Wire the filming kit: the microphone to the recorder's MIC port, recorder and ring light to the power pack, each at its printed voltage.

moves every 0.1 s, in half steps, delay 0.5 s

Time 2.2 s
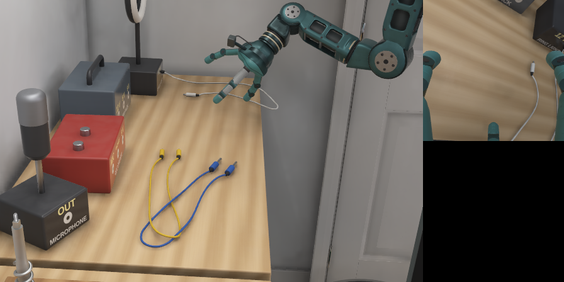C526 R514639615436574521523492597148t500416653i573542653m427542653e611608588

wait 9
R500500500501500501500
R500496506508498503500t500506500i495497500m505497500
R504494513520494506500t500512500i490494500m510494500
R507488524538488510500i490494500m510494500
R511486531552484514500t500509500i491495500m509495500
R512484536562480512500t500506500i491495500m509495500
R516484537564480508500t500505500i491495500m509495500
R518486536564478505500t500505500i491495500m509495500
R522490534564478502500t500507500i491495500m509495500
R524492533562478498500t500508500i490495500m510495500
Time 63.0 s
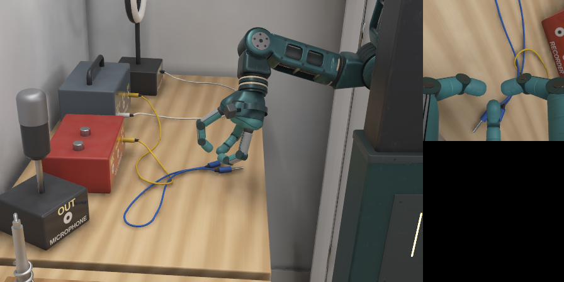C526 R507644525451587489448482583022t500481636i517510636m483510636e592600548

R501498496 B514501514
hold
hold
hold
hold
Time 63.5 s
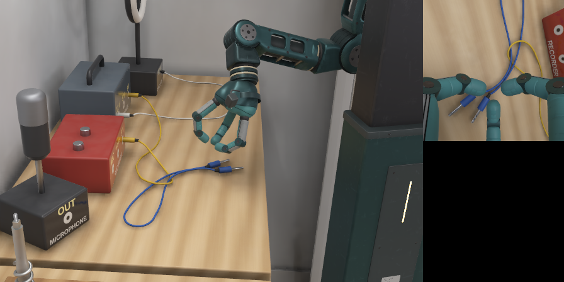C526 R505644535454587479434482573022t500481636i517510636m483510636e584600574

hold
hold
hold
R501500499
hold
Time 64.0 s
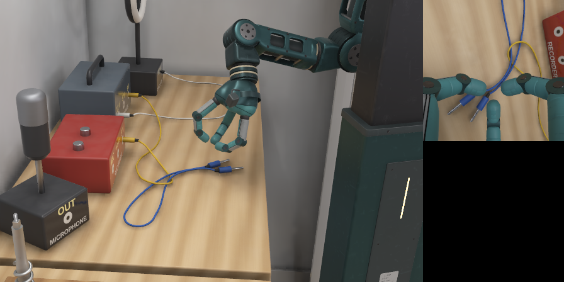C526 R505644535454587479433482572022t500481636i517510636m483510636e583600577

hold
R499510499 B500500500
R497520497
R496534493
R497542489500498500500
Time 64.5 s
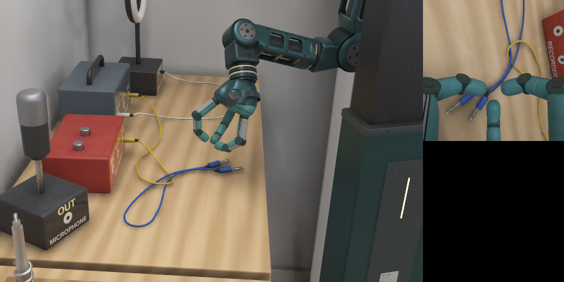C526 R505644536454587479433482572022t500481636i517510636m483510636e583600577

R499538490
R500526494
R500514497
hold
hold
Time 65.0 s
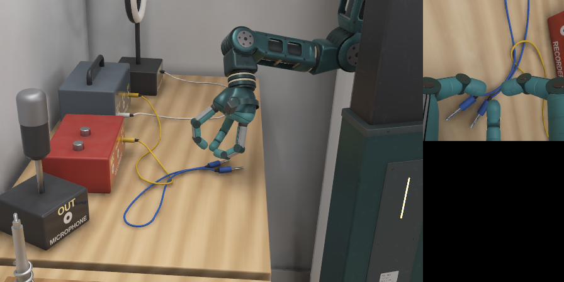C526 R504650534455587479432482572022t500481636i517510636m483510636e582600577

hold
R500502503506502494500
R501506507513504485500
R504512510522508473500
R505516514529512467500
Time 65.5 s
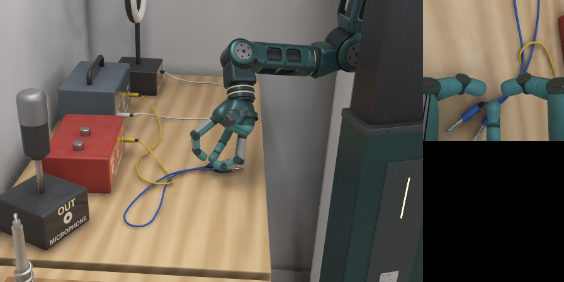C526 R504654533455587479432482571022t500481636i517510636m483510636e582600577

R507518516533514462500
R507518516532514461500
R505518514529512467500
R504518513523510472500
R503518509514506483500
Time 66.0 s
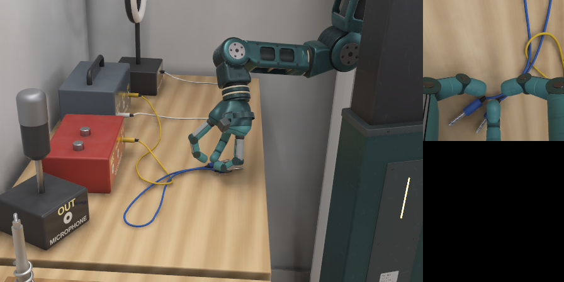C526 R505656535466593490433483572022t500481636i517510636m483510636e577600575

R503518503506502492500
R501516501
R500512500t500502500i498499500m502499500
R500506500t500505500i496498500m504498500
Rt500504501
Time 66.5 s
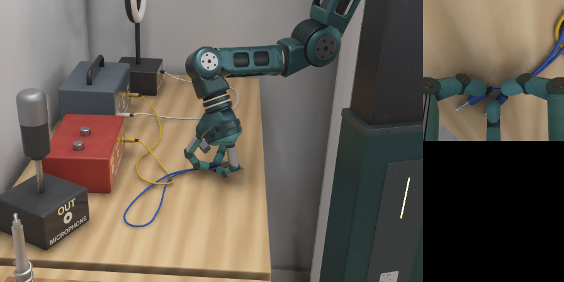C526 R507661540495598517436483575022t500481636i517510636m483510636e561595568

Rt500503501i496498500m504498500
Rt500503501i496498500m500500501
Rt500503501i496498500
Rt500503501i496498500m499500500
Rt500501499i496497497m506497497
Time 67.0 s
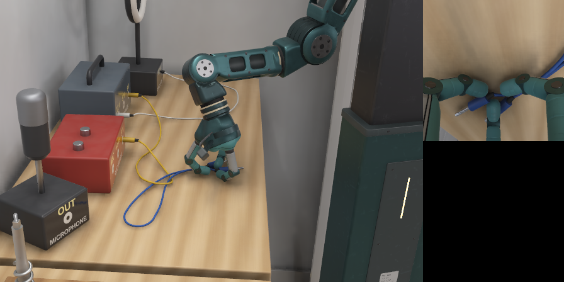C526 R508664540497598518436484575017t500484635i515509636m485509636e559593566

Rt500505496i492495493m511493493
Rt500507494i489493490m515491490
Ri491495493
Rt500504498i496497498m507496496
Rt500501500i499499500m503498499
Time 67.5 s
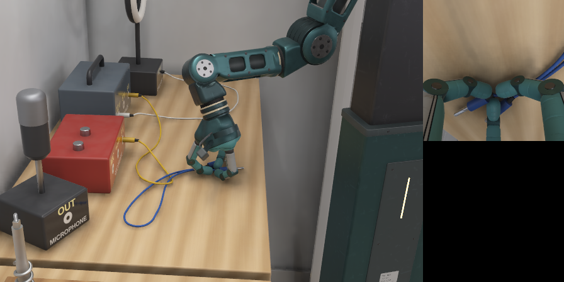C526 R508664540497598519436484575010t500489636i510506637m485509637e559593566

Ri499500500
hold
hold
R500498500
R500492500
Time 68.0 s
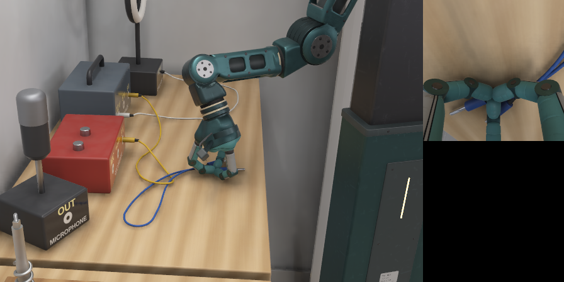C526 R508664540497598519436484575002t500490634i506504633m491505635e559593566

R500480500499498504500t500502500i499499500
R500472500498496510500
R501468501495494518500
R501468501492490530500m504498498
R500466500491484537500
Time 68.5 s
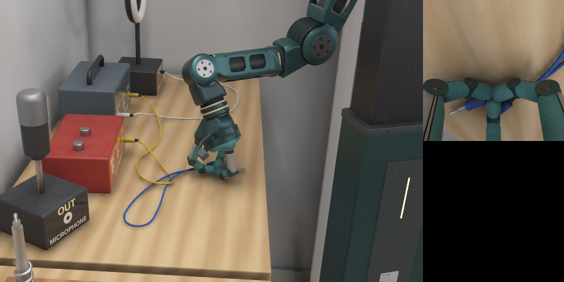C526 R508664540497598519436484575002t500490635i506504634m490506635e559593566

R499462499492478541500m503498499
R497452500495472541500i499500500
R496446499498468541500
R493444496501468538500
R492444497505468537500
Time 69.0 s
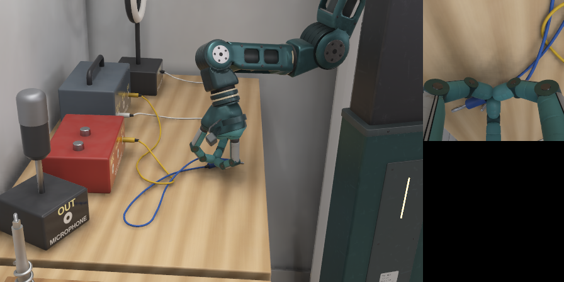C526 R507656540476596512434475571002t500490636i506504635m490506636e570598571

R490444498507466535500
R489442497509466536500
R487442496511466534500t500501500m502499499
R487444496512466533500i500500501
R486448497515468530500
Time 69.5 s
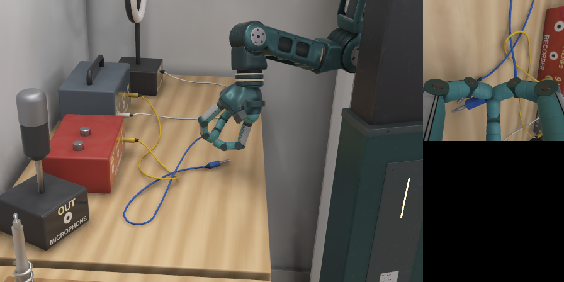C526 R505643539445584500430454555003t500490636i507504635m490506637e582600575

R486452497517470529500
R485452496518470527500
R485452496518470527500
R485454496521470527500
R482454495524470527500i501500500
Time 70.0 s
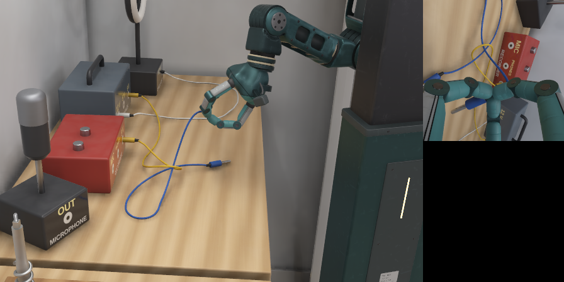C526 R501627538424564486435429528003t500490636i507504636m490506637e589601578

R480454494526470527500
R477456494529468527500
R477460494532468525500
R477462494534470523500
R479464493535470522500
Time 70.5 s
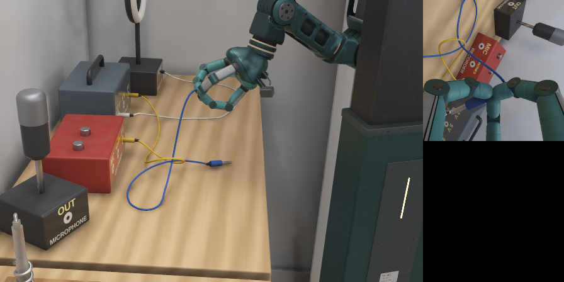C526 R497615536416548473451413498003t500490636i507504636m490506637e590601578

R479468493535470519500
R480472494535472516500
R480476494537476515500
R479480493538476513500
R479484493539474512500
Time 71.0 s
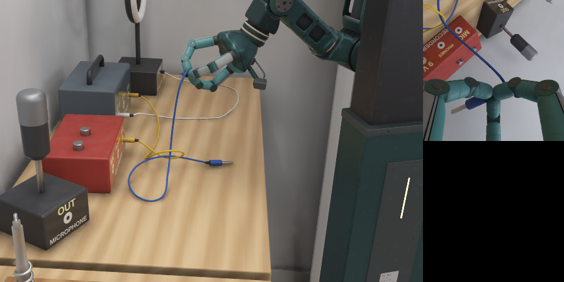C526 R491603534416537460480411459003t500490636i507504636m490506637e585601576

R479486493542474509500
R479488493542474506500
R479492493542474503500
R480496494544476502500
R482500493544478499500
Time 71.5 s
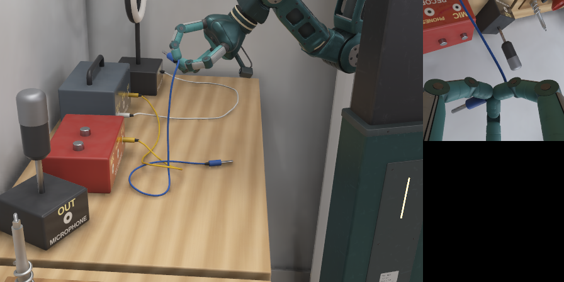C526 R486597532422541453504429430003t500490636i507504636m490506637e578599572

R485502493542478498500
R485504493540480495500
R486508494540480492500
R486510494541482491500
R486512494540482489500
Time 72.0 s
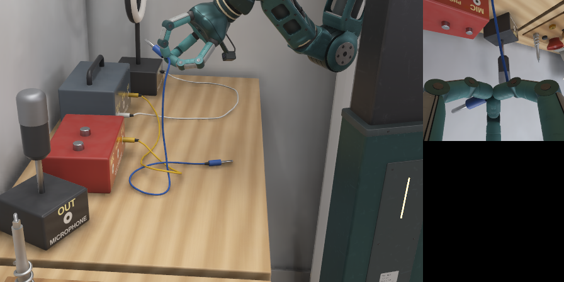C526 R481595531430555455523457413003t500490636i507504636m490506637e571598568

R487512496538482488500
R489512494537484486500
R493510496530486488500
R494508497521490490500
hold
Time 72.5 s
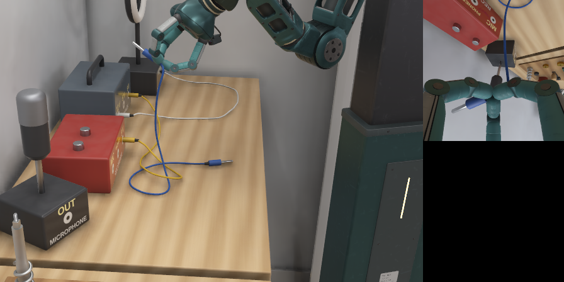C526 R477598529441574467538489408003t500490636i507504636m490506637e563594561

R500502500
R501500501501500501500
hold
R500500500500500500500
hold
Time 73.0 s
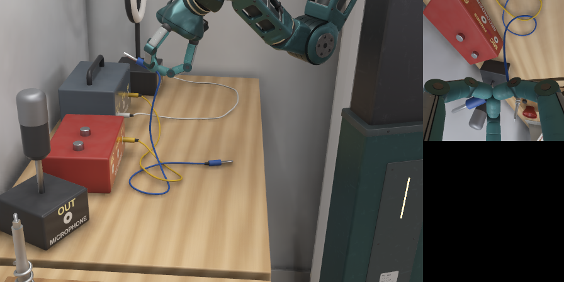C526 R475601528453586482549508413003t500490636i507504636m490506637e556590555

R500504500
R500514500e499514499
R500526500e499528499
R500538500e499540499
R500546500e501544501
R500556500e506548503
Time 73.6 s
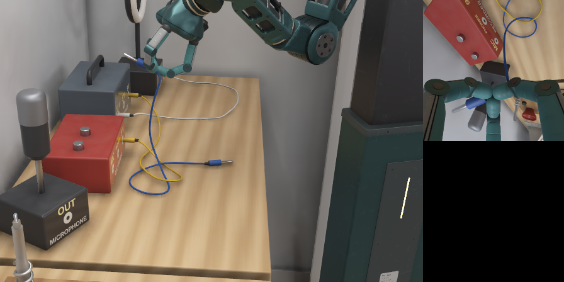C526 R475601529453586483549509413003t500490637i507504636m490506637e556589555

R500550500e503546503
R501544501e500544500
R501540501e499542499
R500544500e500542500
R500542500e500542500
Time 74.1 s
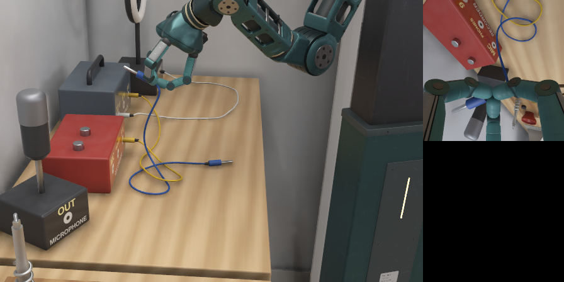C526 R475609529453586483549509413003t500490637i507504636m490506637e556597555

R500542500e500542500
R500542500e500542500
R500540500e499542499
R500542500e500542500
R500540500e500542500
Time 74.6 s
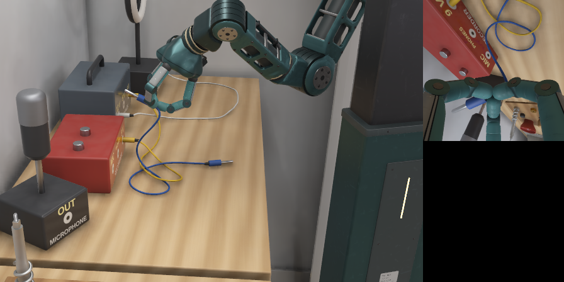C526 R475623529453586483549509413003t500490636i507504636m490506637e557611555

R501542501e500542500
R501540501e499542499
R500542500e500544500
R500540500e499542499
R500532500e496540496
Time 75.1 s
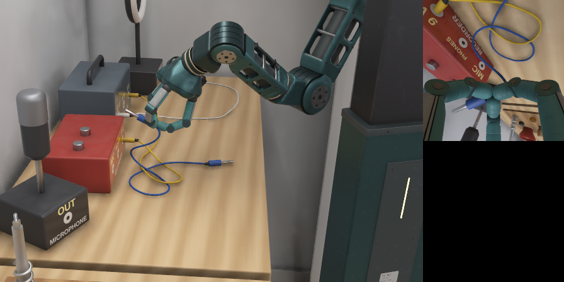C526 R475634529453586483549509413003t500490637i507504636m490506637e557622555

R500520500e494528497
hold
hold
hold
hold
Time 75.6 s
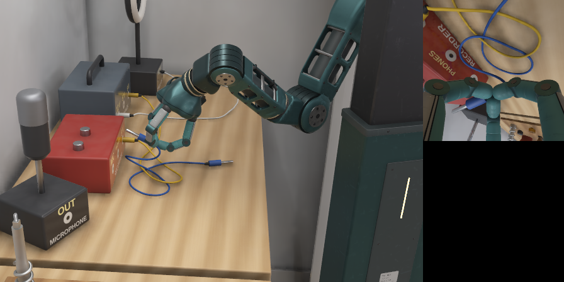C526 R475643529453586483549509413003t500490637i507504636m490506637e557631555

hold
R501506499503500492500i499500499
R501512499507500485500t500503498i497498498m505497497
R501522499512500472500m506497496
R501532499516500462500t500504498
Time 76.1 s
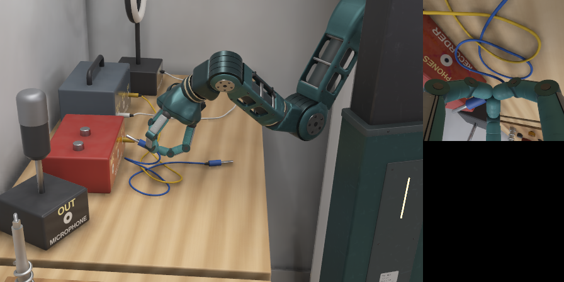C526 R475646529453586483549509413003t500490637i507504636m490506637e556634555

R499534499518500458500i497498498
R496532499516500462500
R493524498513500471500
R494516500510500479500
R497508500
